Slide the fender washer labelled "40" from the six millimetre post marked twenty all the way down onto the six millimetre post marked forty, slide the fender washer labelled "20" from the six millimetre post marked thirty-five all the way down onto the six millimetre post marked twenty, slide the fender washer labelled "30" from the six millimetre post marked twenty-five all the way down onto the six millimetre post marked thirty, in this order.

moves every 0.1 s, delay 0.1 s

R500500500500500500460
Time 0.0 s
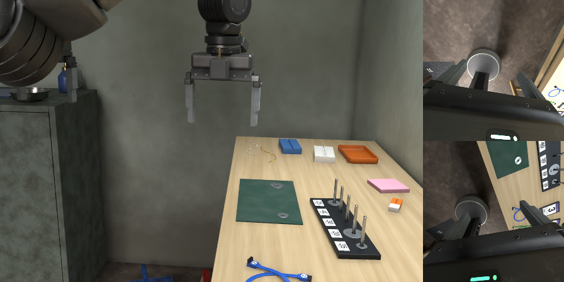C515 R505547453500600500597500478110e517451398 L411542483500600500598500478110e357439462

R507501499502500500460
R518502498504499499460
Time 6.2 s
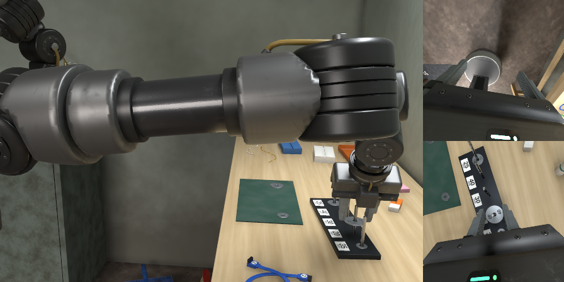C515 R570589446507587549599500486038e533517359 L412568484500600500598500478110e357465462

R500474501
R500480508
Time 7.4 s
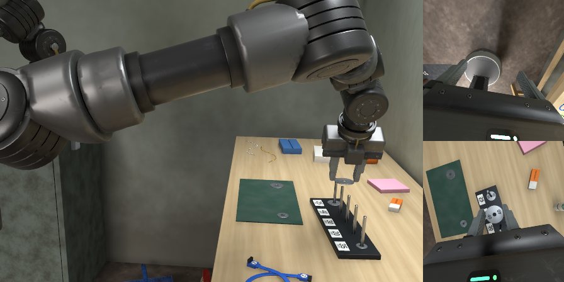C515 R571579470507587549599500487038e532503384 L411568484500600500598500478110e357465462

R500502500
hold
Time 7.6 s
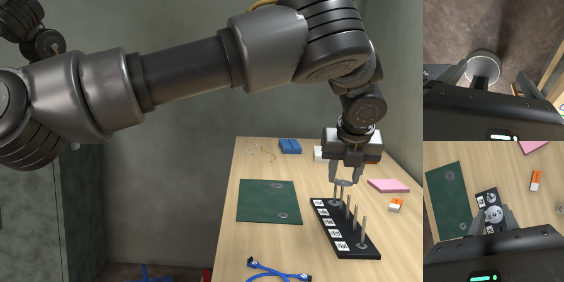C515 R571580471507587549599500487038e532504385 L412568483500600500598500478110e357465462

R500501500
hold
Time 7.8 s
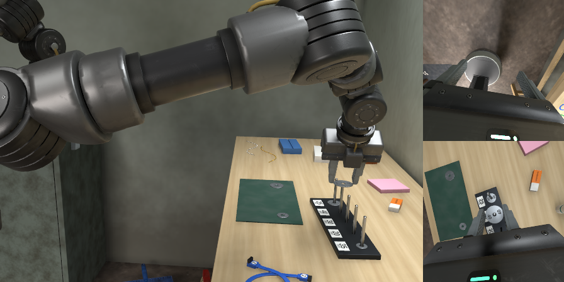C515 R571581471507587550599500487038e532504385 L412568483500600500598500478110e357465462

hold
hold
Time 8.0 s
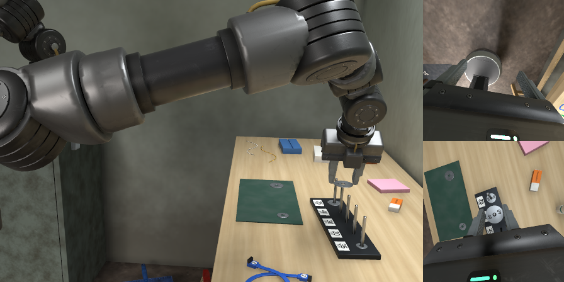C515 R571581471507587549599500487038e532504385 L412568483500600500598500478110e357465462

hold
R500501500
R500503500
R499505500
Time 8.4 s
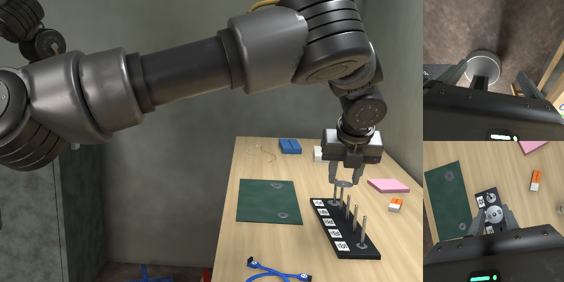C515 R571581471507587549599500487038e532504385 L412568483500600500598500478110e357465462

R499508500
R500512500
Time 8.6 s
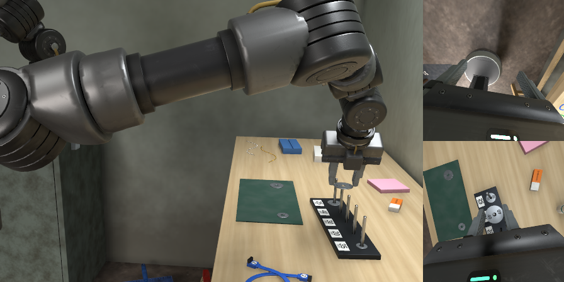C515 R571582471507587549599500487038e532504385 L412568483500600500598500478110e357465462

R500516500
R500519499
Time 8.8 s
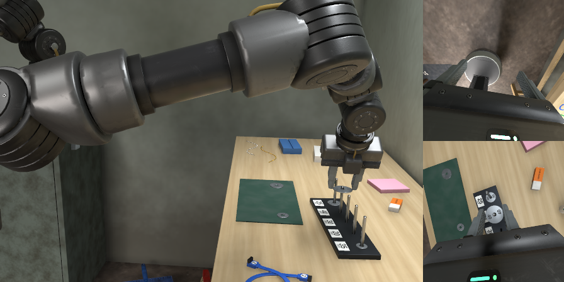C515 R571585471507587549599500487038e533506385 L411568483500600500598500478110e357465462

R500519499
R500518499
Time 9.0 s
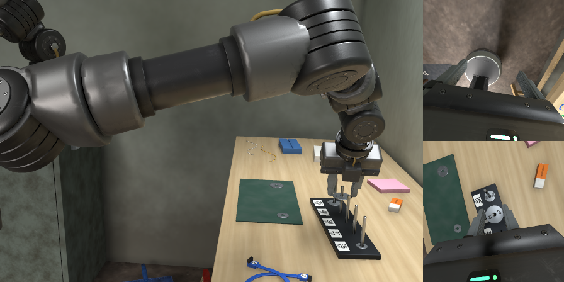C515 R571589471507587549599500487038e533508386 L412568483500600500598500478110e357465462

R500516499
R500512499
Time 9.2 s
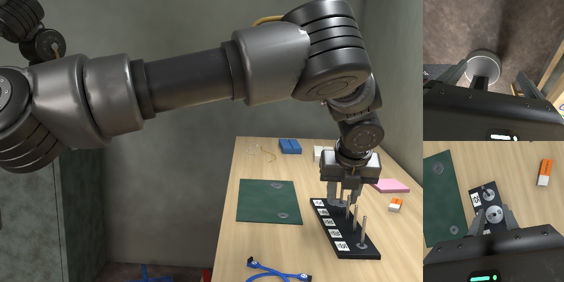C515 R571593471507587550599500487038e533509386 L412568483500600500598500478110e357465462

R500507499
R500504500
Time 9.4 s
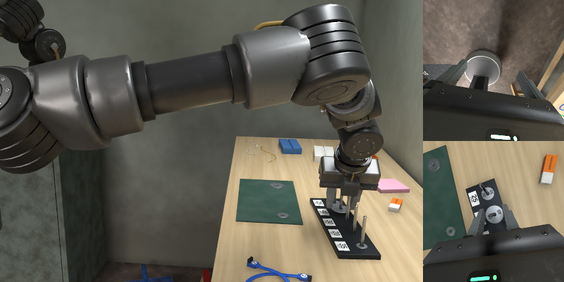C515 R571596471507586550599500487038e534511387 L411568483500600500598500478110e357465462

R500502500500500500510
R500500499500500500507
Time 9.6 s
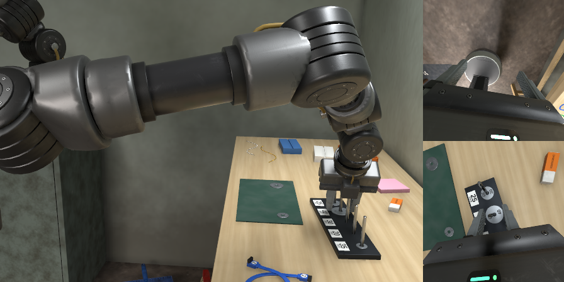C515 R571597471507587550599500487038e534511387 L412568483500600500598500478110e357465462

hold
hold
